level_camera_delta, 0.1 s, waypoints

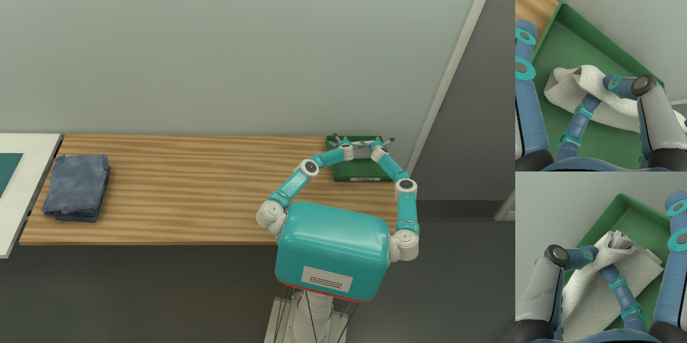R 714 1522 1750, 18 41 90, -5 91 -40, 5, tips 0 -12 122, 75 0 122, 0 7 119, -75 0 122. L 535 1522 1737, 15 48 86, 7 -87 48, 5, tips 0 11 123, 75 0 122, 0 -8 120, -76 0 122. Base. Camera 1643, 3 71 70, 100 -4 0

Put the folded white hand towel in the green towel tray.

R501504500498500501495t500512493i500500500m500489493r500500500 L500504500501500500495t500489493i500500500m500513491r500500500 B500500500
